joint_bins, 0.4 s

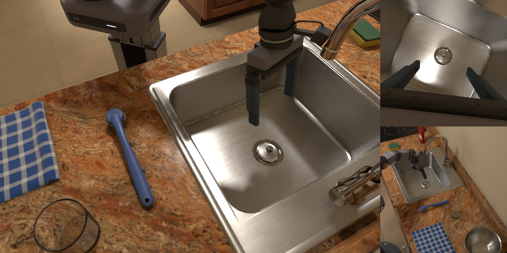R joints -73 48 70 -5 47 16, 249 568 184, 13 23 -96, 87 -50 0, 128. Torso joints 814. Camera 688 504 668, -53 -18 -83, -32 95 0

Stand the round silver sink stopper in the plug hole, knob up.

done
